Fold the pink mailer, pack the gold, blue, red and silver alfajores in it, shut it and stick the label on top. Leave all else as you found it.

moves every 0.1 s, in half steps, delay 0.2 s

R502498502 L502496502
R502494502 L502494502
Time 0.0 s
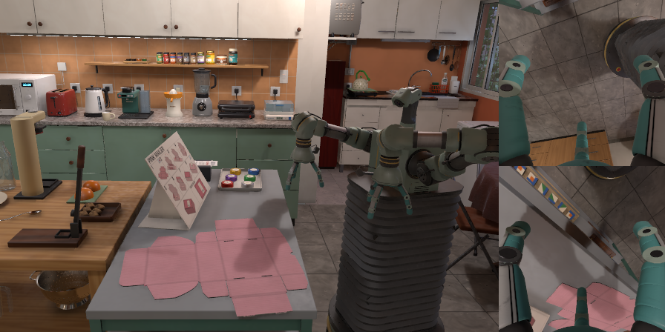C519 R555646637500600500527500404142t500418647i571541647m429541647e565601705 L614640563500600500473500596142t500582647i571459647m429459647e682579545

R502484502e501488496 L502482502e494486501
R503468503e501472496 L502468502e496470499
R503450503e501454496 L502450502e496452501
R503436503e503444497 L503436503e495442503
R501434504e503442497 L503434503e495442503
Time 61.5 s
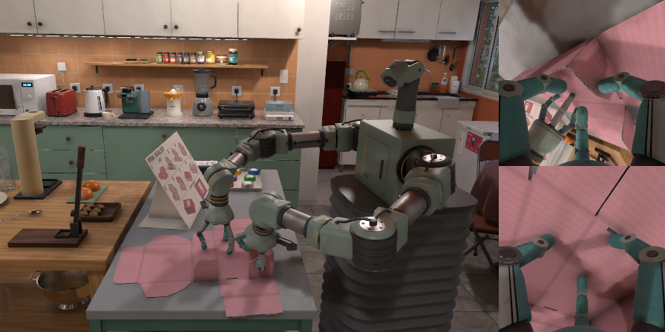C519 R479672554501600500598499518082t500451646i542524647m458525647e516600613 L510659516493585552512553416045t500532633i526485632m474485632e566606440

L525500556
Rm499501501 L531500546
L531498535m498499501
L529498525
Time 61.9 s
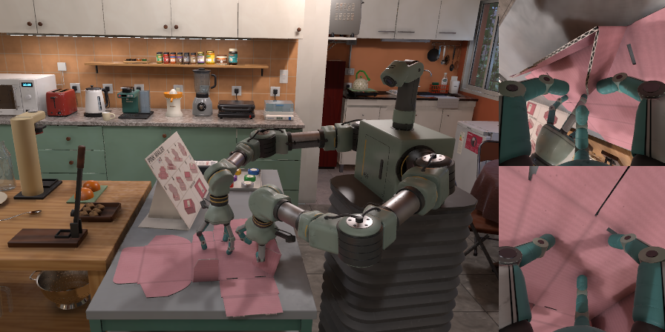C519 R479672554501600500598499519082t500451646i542524647m458525647e516600613 L510659528493585552512553416041t500530632i524486632m476486632e562607445

Ri496500501 L525498518t500501500
Rm499500500 L510492508
L493478496
L478460487
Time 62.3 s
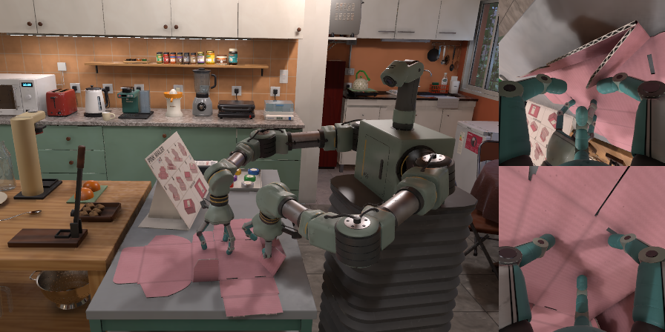C519 R479672554501600500598499519082t500451646i542524647m458525647e516600613 L515659533493585552512553416044t500530633i526485633m474485633e561608446

Ri496501501 L475442482
L481442486t500499501
L490460492
Lt500499500
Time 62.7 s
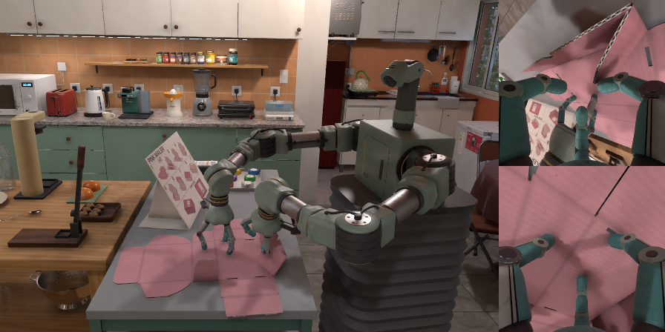C519 R479672554501600500598499519082t500451646i542524647m458525646e516600612 L513654531493585552512553416044t500531632i526485633m474485633e561605446

Rm500500501
L500498502
Ri497501501
R503514503t500504500i494498500m504498501 L500498502498500500500t500503501i503499502m497498502
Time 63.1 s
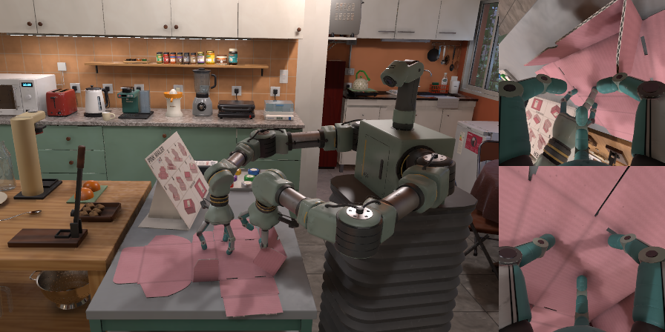C519 R479672554501600500598499519082t500451646i542524647m457525646e516600612 L512649530493585552512553416044t500530633i526485633m474485633e561602445

R503496503t500511494i489494491m510494492 L491500494486500499500t500508507i511494511m489494511
R503476503500502502500t500512491 L481500486472500496500t500523514i513493512m487493512
R500454508498508502500t500511489i490494488m510494490 L474500478462500496500t500521512i511494510m489494510
R499440512498516502500t500509493i500499500m504498498 L476500476457500493500t500515506i508496505m493496505
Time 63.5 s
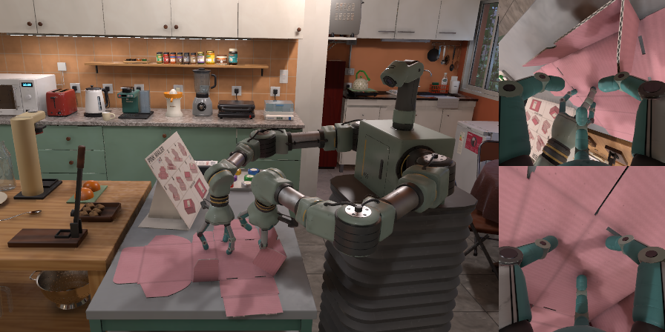C519 R480673554501600500598499519075t500455646i538522645m459523646e516600612 L511649530493586551512551415050t500532635i529483636m471483636e560602446

R495450523496536499500t500511497i490494497m512493496 L476500476456498495500
R489464532496554499500t500497503i498499496m503499496 L474498476456498495500t500498500
R482476543497568497500t500497500i498499495m502499495 L473500476456500495500t500497500
R480482545497574497500t500497498i501501497m499501497 L472502478456500495500
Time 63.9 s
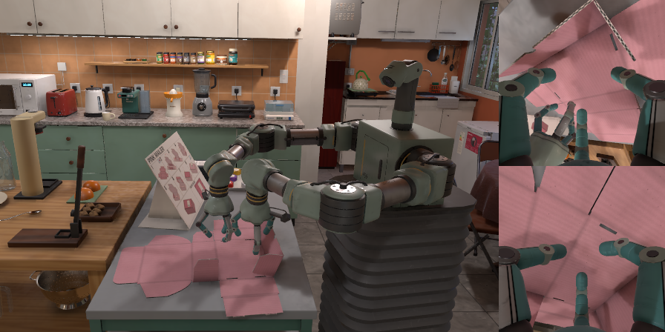C519 R479665555500600499599500510050t500469635i530517638m471517638e515596616 L507650525496595530513530406083t500552647i542476646m459476646e554592453

R480482547497576497500t500502495 L478512481464500496500t500498500
R482484545495576497500t500503497 L486524487474500498500
R482482545495576497500t500506499i491494495m509495495 L493540492486500499500
R484484544495576495500t500500501i500499500m501500500 L500548498
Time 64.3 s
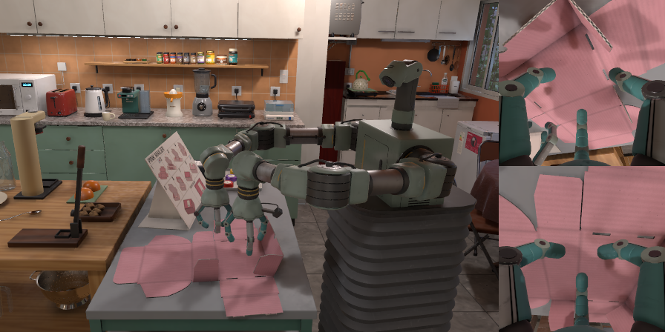C519 R475662563501600496593498465046t500468633i527515633m474515633e515595622 L502651520500600504514504401081t500549647i542476646m458476647e547584463

R484494544497576495500t500501499i496498498m504498498 L502554498
R484510544495576493500t500499499i504503502m496502502 L502556498
R487524542495576493500 L502556500
R487532542495576493500t500499500 L502554500e494534509
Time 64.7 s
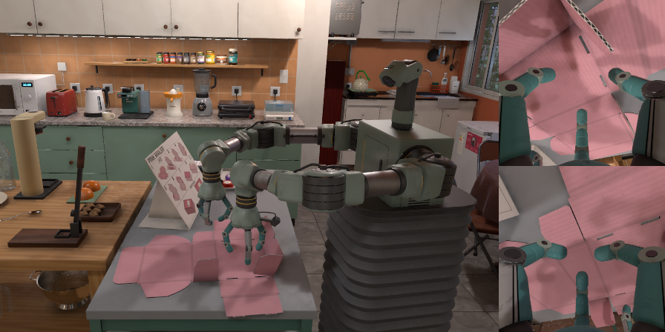C519 R472660570501600493569494428039t500470633i523513631m477513631e516596628 L501660519500600500514500401081t500549647i542476646m458476647e546587466

R489536541495576493500 L502552500
R490538539495572493500 L504548501
R494546529495552495500 L504540501
R499552516495528497500 L504530501
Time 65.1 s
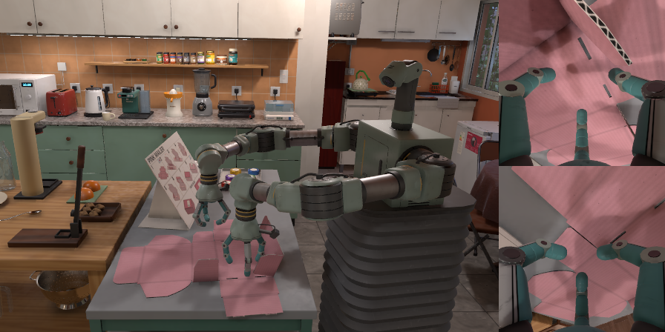C519 R469665576502599490536490407044t500470632i526515632m475515632e517602633 L501668519500600500514500401081t500549647i542476646m458476647e545593466

R501550504 L502522498
R502542498 L503520497m499499500
R501526494 L503520497i499499501
Li499499501m499499501
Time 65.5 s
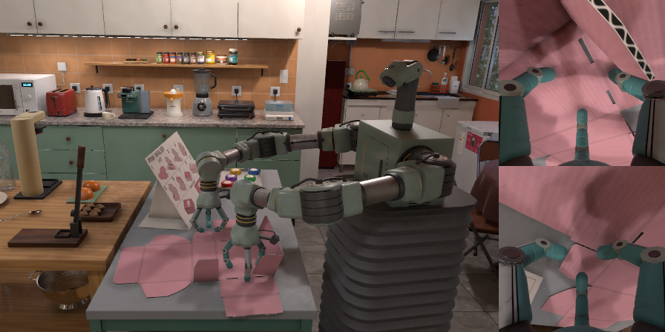C519 R468674580502599486514486402044t500470632i526515632m474515632e519608636 L501673519500600501514501401081t500549646i543477646m459477646e545596467

hold
Rt500500501 Li499498501
Li498498502m498498502
hold
hold
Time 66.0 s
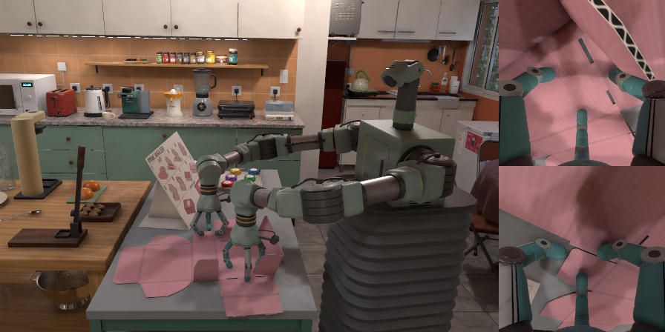C519 R468676580502599486514486402044t500470632i526515632m474515632e519610635 L501673519500600501514501401081t500549646i543476646m459476646e545596467

R503502488t500499502 Lt500500501
R504502480496498499500 L504522499
R504498480484498497500 Lm497497501
R503494488470498496500 Li498497501
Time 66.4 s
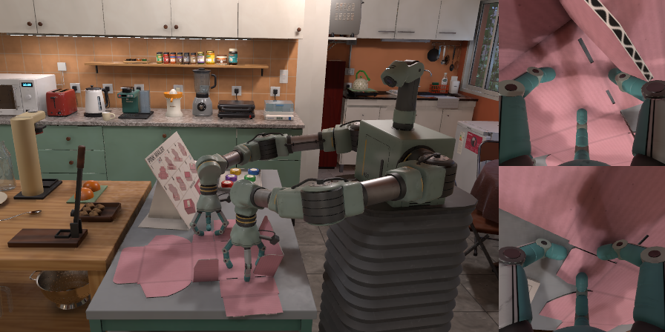C519 R468676579502599487514486402044t500470632i526515632m474515632e519610634 L501672519500600501514501401081t500549647i543476646m459476647e545596466

R503490497460500493500 Li497497501
R502488498456500495500t500502501
R502486498468500495500t500503500 Lm496496500
R503484495480498498500t500504500
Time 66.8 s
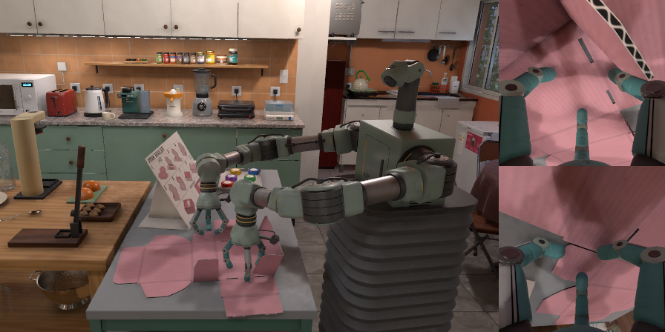C519 R469675578503597475514475404046t500467633i526515632m474515632e520612637 L501672519500600501514501401081t500549647i543477646m459477647e545596467

R504476491t500505499 Li497496501
R503464484
R505450477t500506498 Lt500500499
R507444469t500507497 Lm496495501
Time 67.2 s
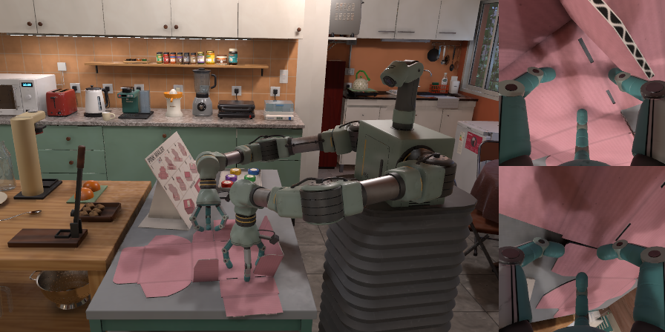C519 R468672578505592462513461409046t500466635i526515632m474515632e522614642 L501672519500600500514500401081t500549647i543477646m459477646e545596467

R510442455t500508497 Li497495501
R512448443t500508497
R513462431
R515480423 Lt500499501i497495502
